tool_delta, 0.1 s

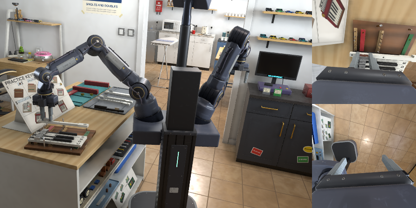R 560 436 1684, 0 100 0, 100 0 6, 110. L -511 586 1239, 1 100 0, 100 -1 -9, 27. Base. Camera 1544, 3 35 93, 100 -8 0

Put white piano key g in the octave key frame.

R500500500500500500500 L494498514500500500473
